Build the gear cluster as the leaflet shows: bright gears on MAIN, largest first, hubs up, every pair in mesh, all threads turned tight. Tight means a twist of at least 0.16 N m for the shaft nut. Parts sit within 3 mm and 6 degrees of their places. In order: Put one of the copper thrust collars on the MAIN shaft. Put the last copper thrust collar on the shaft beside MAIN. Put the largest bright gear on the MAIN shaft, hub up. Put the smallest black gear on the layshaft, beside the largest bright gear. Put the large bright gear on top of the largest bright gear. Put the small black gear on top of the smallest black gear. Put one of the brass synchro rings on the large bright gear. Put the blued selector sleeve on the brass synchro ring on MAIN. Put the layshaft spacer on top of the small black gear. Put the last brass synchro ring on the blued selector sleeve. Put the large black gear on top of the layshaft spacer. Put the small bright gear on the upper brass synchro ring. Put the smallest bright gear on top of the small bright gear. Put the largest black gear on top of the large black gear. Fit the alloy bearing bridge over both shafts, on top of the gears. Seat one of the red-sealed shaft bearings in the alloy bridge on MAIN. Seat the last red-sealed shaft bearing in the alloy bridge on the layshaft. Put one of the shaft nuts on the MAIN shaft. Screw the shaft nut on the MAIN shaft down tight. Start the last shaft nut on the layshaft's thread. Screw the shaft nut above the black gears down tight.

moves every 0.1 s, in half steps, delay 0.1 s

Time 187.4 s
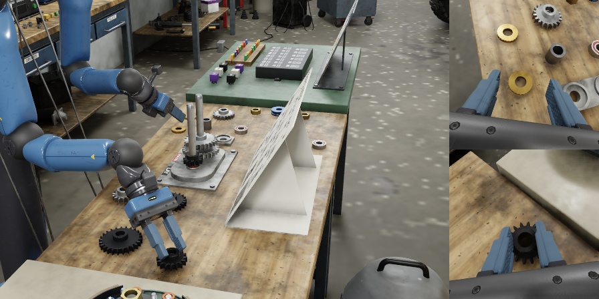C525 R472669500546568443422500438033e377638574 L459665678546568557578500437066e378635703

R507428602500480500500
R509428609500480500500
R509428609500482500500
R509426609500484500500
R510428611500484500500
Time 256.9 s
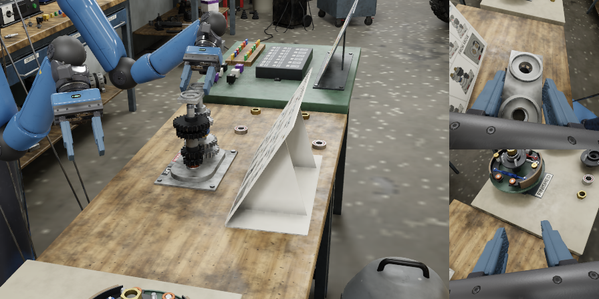C525 R432618508524568431406500467048e369637571 L479622612478556420403500526053e424628673

L498512499
L499514502
L501516502
L501516502500498500500
L498518501
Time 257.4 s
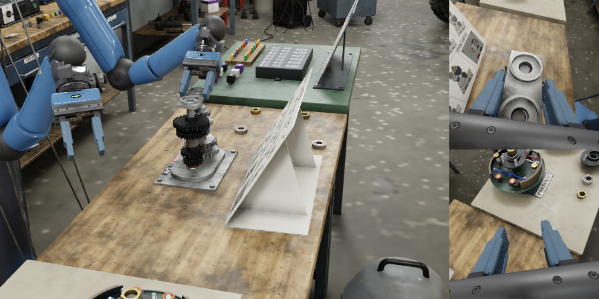C525 R432618508524568431406500467048e369637571 L479626611478556420403500526053e422629673

L498520501
L498522501
L498520501
L498516501
L498508501
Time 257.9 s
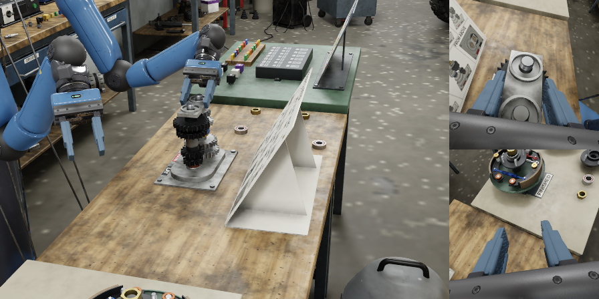C525 R432618508524568431406500467048e369637571 L479631611479556420403500525053e420630674

hold
hold
L500498500500500500515
L501498502500502500500
L503490512
L507480523
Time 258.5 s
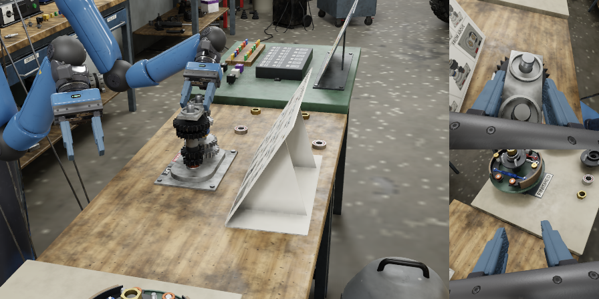C525 R432618508524568431406500467048e369637571 L479633611478556420404500526053e419630674

L510470541
L512470551500498500500
L514468565500486500500
L518474578502472499494
L521506588506458500500
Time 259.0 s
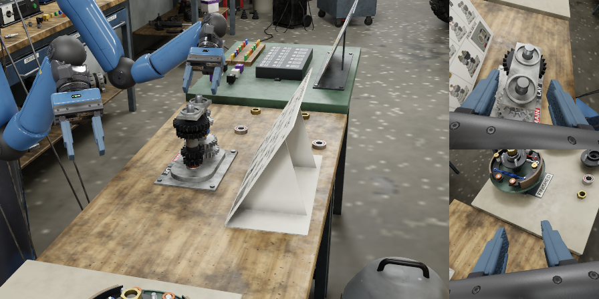C525 R432618508525568431406500467048e369637571 L483625625485556419402500519068e422629678

L523544589511448501500
L518574562515454500500
L512586528519464501500
L504574507515476502500
L498550501509488502500
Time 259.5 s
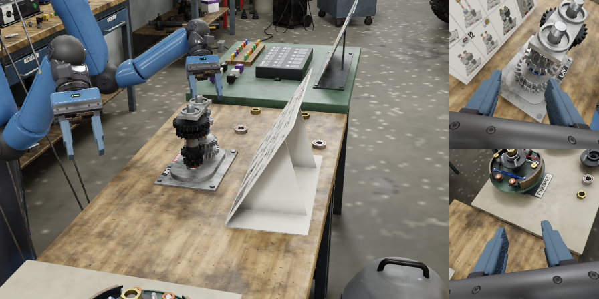C525 R432618508525568431406500467048e369637571 L487640641515566426402500480062e407635683

L496524501504496501500
L498506501
hold
L500500500
hold
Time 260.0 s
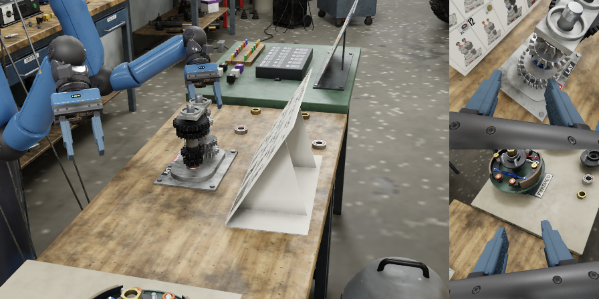C525 R432618508525568431406500467048e369637571 L487645641517568429403500477062e403636682

B502507500
B505519500
B510533500
B514544500
B516552500
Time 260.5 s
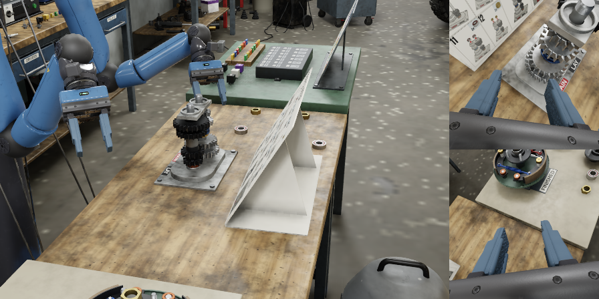C525 R437618516525569432406501467048e373637577 L491645649517568429403500477062e407636689

B517557501
B518557501
B517554500
B514547500
B512538500
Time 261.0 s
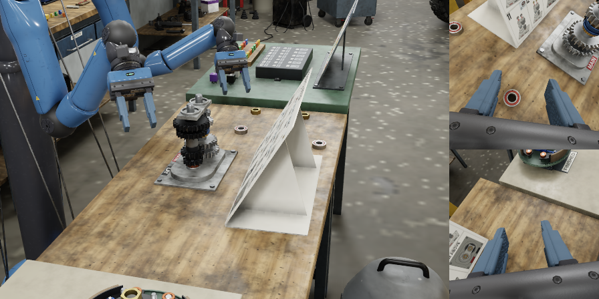C525 R456618544525568431406500467048e391637604 L510645677517568428403500477062e425636715

B509527500
B505515500
hold
hold
hold
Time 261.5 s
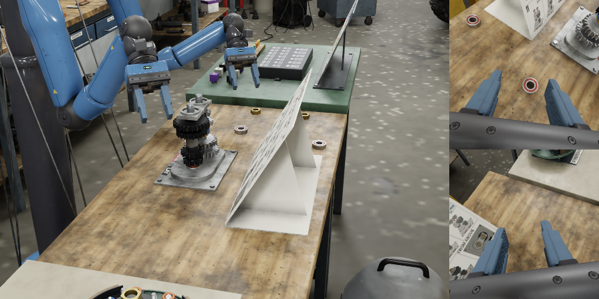C525 R461618553525568431406500467048e398637615 L516645686517568428403500477062e432636727

hold
hold
hold
hold
R498500499
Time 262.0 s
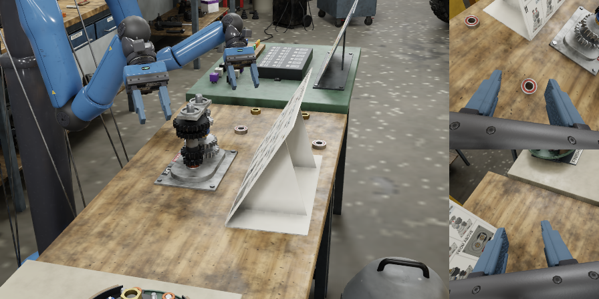C525 R461618553525568431406500467048e398637615 L516645686517568428403500476062e432636727

hold
hold
L494520493
L488542487500502500500
L481562478
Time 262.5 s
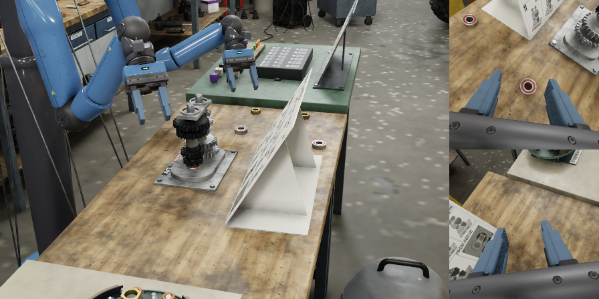C525 R461618553525568431406500467048e398637615 L515648685517568429403500477062e431636726

L478572475
L479564479
L485546485
L493524491
hold
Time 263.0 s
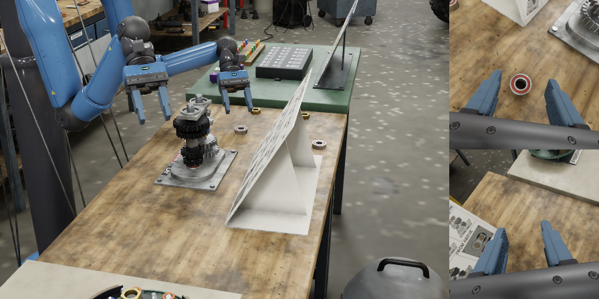C525 R461618553525568431406500467048e398637615 L510664679516568428403500477062e422638726

hold
hold
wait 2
L501498502
hold
hold
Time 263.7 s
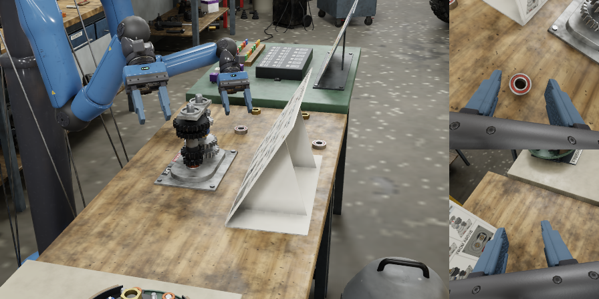C525 R461618553525568431406500467048e398637615 L510664679517568429403500477062e422638726

hold
L504512491
L507524481
L506530477
L505534480
L502532487
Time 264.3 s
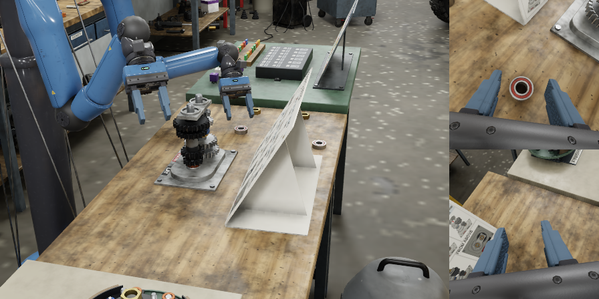C525 R461618553525568431406500467048e398637615 L511668676516568428403500477062e423638725

L502524493
L501518496
L499514498500500500460
L500508500500500500460
L498502501500500500460
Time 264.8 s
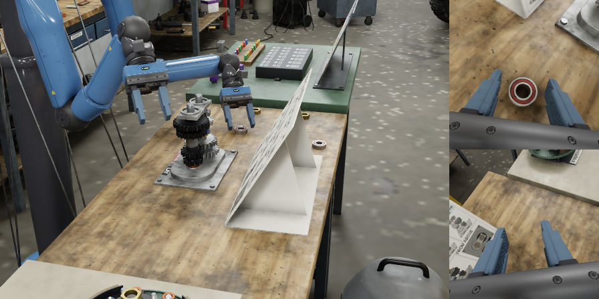C525 R461618553525568431406500467048e398637615 L512675674517568428403500477062e423638725

hold
L500500500500500500460
L500500500500500500460
L500500500500500500490
L500500500500500500490
L500496500500500500490
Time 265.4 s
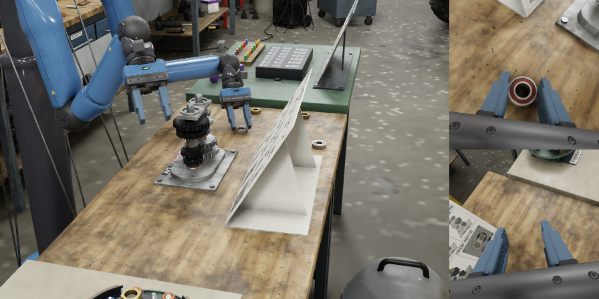C525 R461618553525568431406500467048e398637615 L512675674517568428403500477040e423638725

L499480496
L495460489
L483438469
L471424448
L464414433
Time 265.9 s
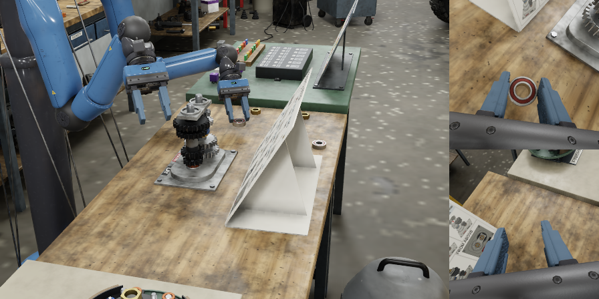C525 R461618553525568431406500467048e398637615 L509665669517568429403500477040e422638725

L461410430
L459406430
L457406431
L457406431500500500500
L457408431500498500500
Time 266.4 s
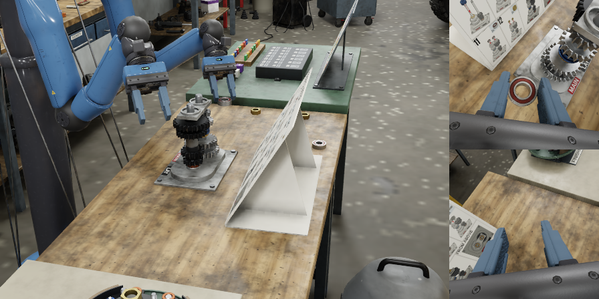C525 R461618553525568431406500467048e398637615 L498640650517568429403500477040e423638721

L454412428
L453420422
L456442417498500501500
L460466418
L471488433
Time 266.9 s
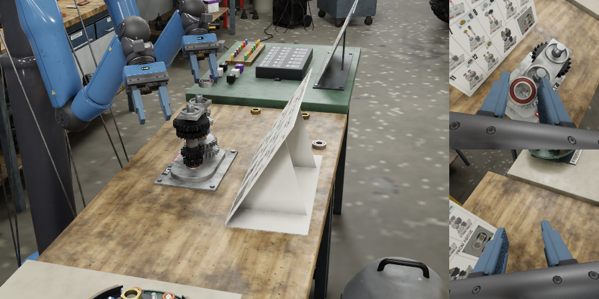C525 R461618553525568431406500467048e398637615 L486620629518568429403500476040e431635710

L483500455
L492504477
hold
hold
hold
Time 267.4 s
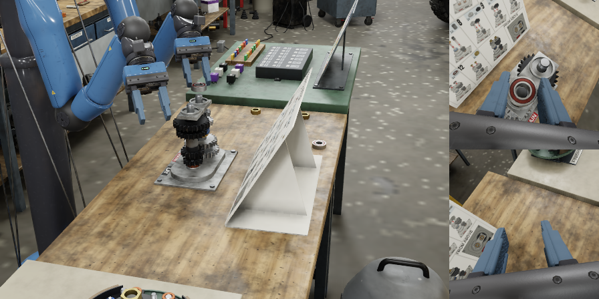C525 R461618553525568431406500467048e398637615 L483620620518568429403500476040e431634705

L497504497500498500500
L496510495
L497514497
L498516501
L501516502
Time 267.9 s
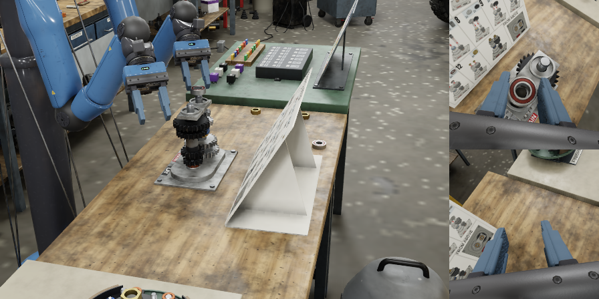C525 R461618553525568431406500467048e398637615 L482622619518568429403500475040e430634705

L501516502
L499518502
L499520502
L499520502
L499520502
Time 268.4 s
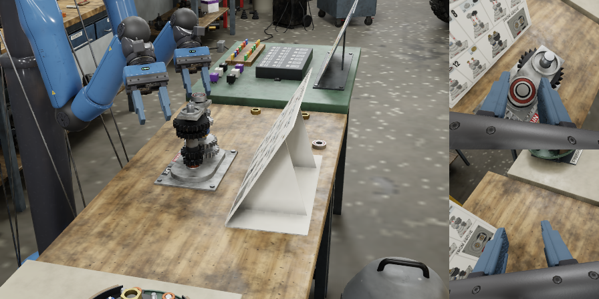C525 R461618553525568431406500467048e398637615 L482627619518568429403500475040e428635708

L497518503
L497518503
L499526502
L499534502
L499534502
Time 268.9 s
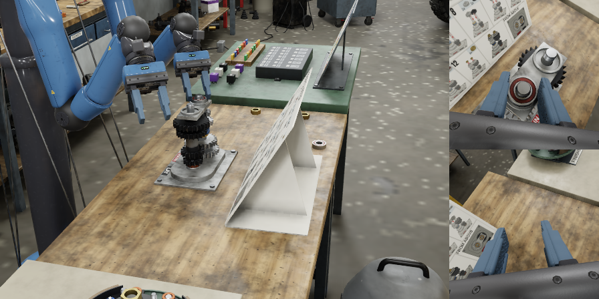C525 R461617553525568431406500467048e398637615 L482629620519566427403500475041e426636710

hold
hold
L498516501505500503500
L500502500502500499516
L500498500500500500500
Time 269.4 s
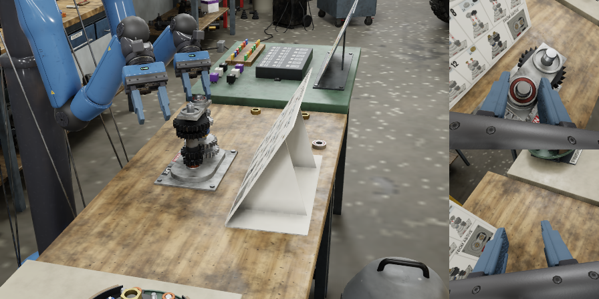C525 R461618553525568431406500467048e398637615 L482629620519565426403500475040e426636711

hold
hold
L497496503
L494484516500498500500
L498474536502496499506
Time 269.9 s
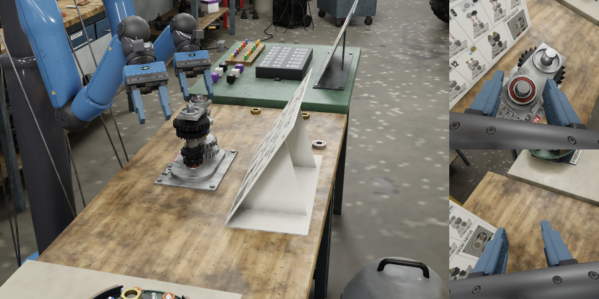C525 R461618553525568431406500467048e398637615 L482629620519565426403500475056e425636711

L527476559504488501500
L563488574507480504500
L591508572507478504500
L609528562507480502500
L619540553507484502500
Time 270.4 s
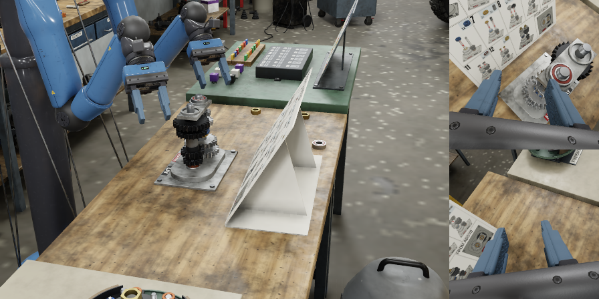C525 R461618553525568431406500467048e398637615 L497626637528569433408500461062e428636713

L619546547505484503500
L620550541502482501500
L618554535502482499500
L618560527501482498500
L616564519499480498500
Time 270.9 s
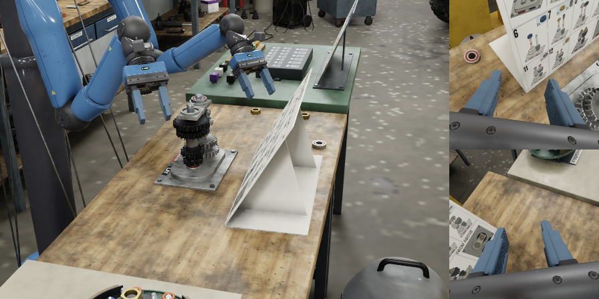C525 R461618553525568431406500467048e398637615 L529640648537571440415499447062e440633713

L615570509497478497500
L612572499496480495500
L600568492496482495500
L584558489497484497500
L562542491499490498500
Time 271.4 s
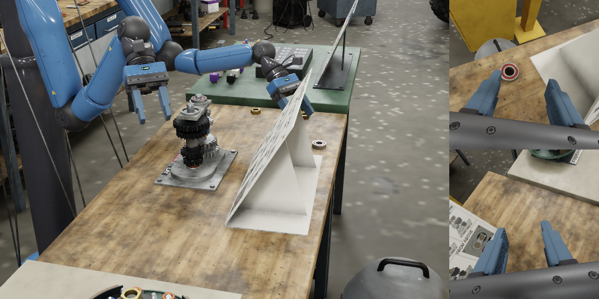C525 R461618553525568431406500467048e398637615 L559659649548569445425499433062e454626710

L540526493501494498500
L517512495
hold
hold
hold
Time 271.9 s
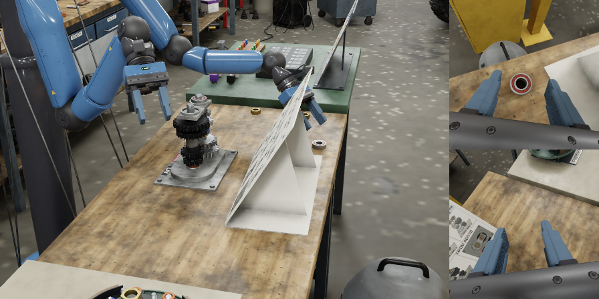C525 R461618553525568431406500467048e398637615 L566664648551568448428500430062e461621707

hold
L500502500
hold
hold
L500500500
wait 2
L507508494
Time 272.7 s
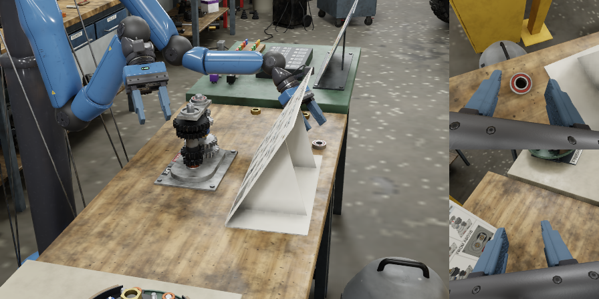C525 R461618553525568431406500467048e398637615 L566664648551568448428500430062e461621707

L511518488
L514528484
L516536483498500501500
L513534488
L507526494
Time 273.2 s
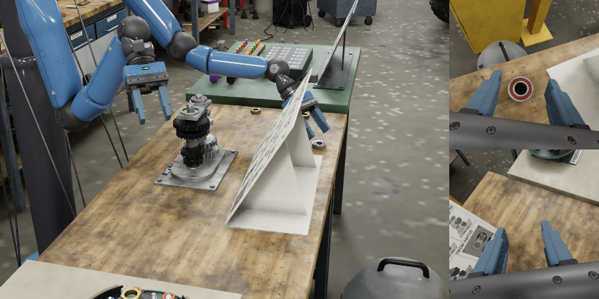C525 R461618553525568431406500467048e398637615 L569670645551568447428500431062e466617705

L501518498
L500514500500498500460
L501506502500498500460
L500502500500500500460
hold
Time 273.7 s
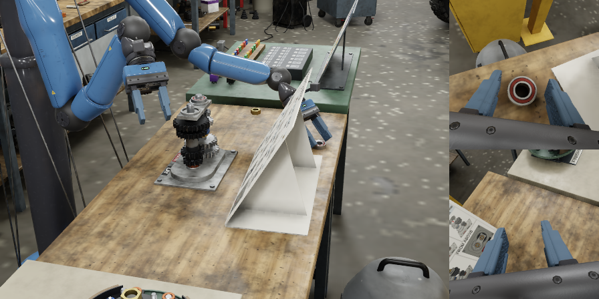C525 R461618553525568431406500467048e398637615 L570675644551568447429499430062e469614703

L500498500500500500460
L501498502500500500490
L500496500500500500490
L498484501500504500490
L490470503500510500500
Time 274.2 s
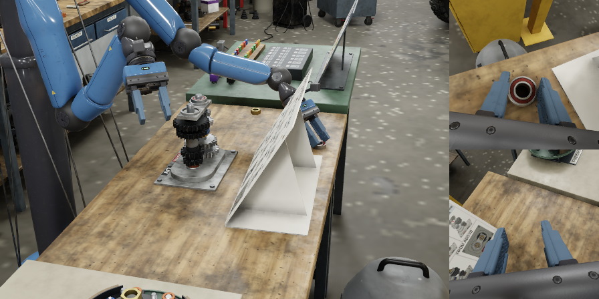C525 R461618553525568431406500467048e398637615 L570675644551568447429499430040e469614703

L467460509500526500500
L439450513500542500500
L415440516499546498500
L399432512500544500500
L391430504498540501500
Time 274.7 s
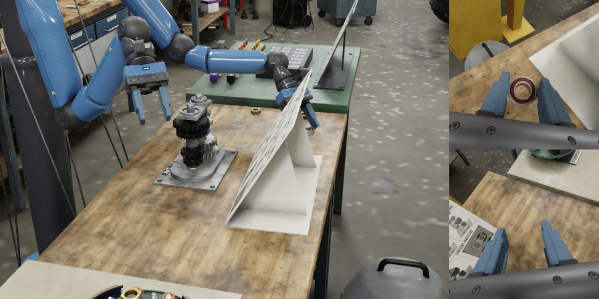C525 R461618553525568431406500467048e398637615 L558663647536568436413500451040e462621709

L392428493498536501500
L393428481501530502500
L396426471501526502500
L401428460498520501500
L406430448498516501500
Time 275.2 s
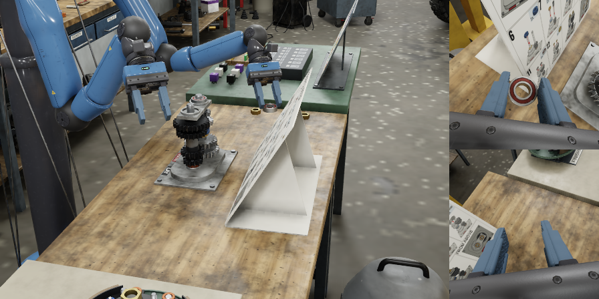C525 R461618553525568431406500467048e398637615 L530644644515568429402500480040e450629712

L411434436501512502500
L415438428501510502500
L419442421
L422448416
L421456412498498501500
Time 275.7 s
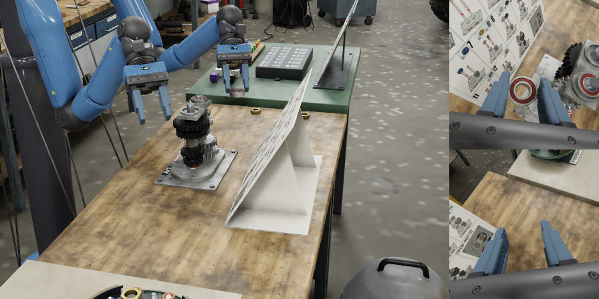C525 R461618553525568431406500467048e398637615 L506626627507569428401500490040e445629705

L420466415498496501500
L418480425500496500500
L421492441500496500500
L433502463
L451506483498502501500
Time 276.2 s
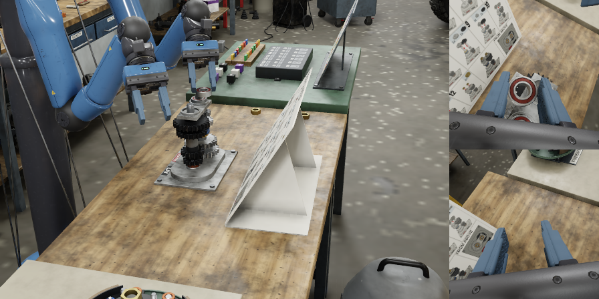C525 R461618553525568431406500467048e398637615 L484619605510569428401500486040e438629695

L476504494
L494502500
hold
hold
L499504496
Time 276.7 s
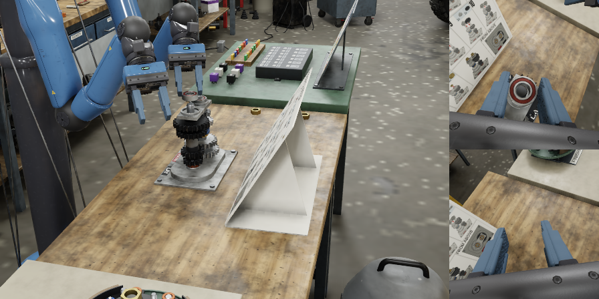C525 R461618553525568431406500467048e398637615 L477620603509568427401499487040e434630695

L498508494
L499512496
L499514498
L500516500
L501516502
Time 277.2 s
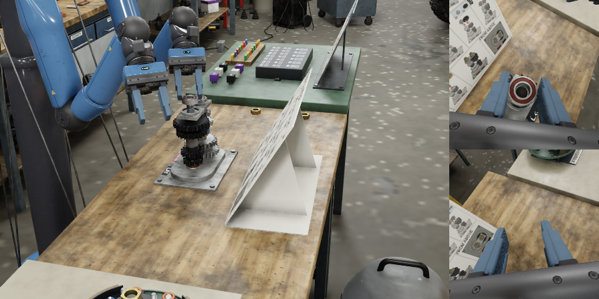C525 R461618553525568431406500467048e398637615 L477623602509568427401499487040e433631696

L501518502
L501520502
L501520502
L501518502
L501518502
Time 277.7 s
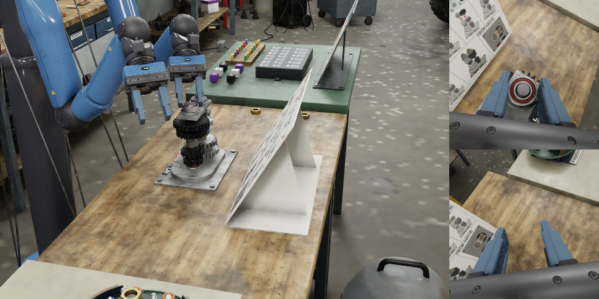C525 R461618553525568431406500467048e398637615 L477628602509568427401499488040e432632698

L501524502
L501530502
L501536502
hold
L500536500509500502500
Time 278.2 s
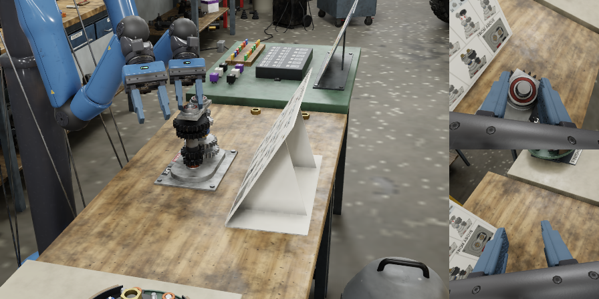C525 R461617553525568431406500467048e398637615 L477629602510565425401500487040e431632700

hold
hold
L500518500504500501500
L500504500500500500515
L500500500
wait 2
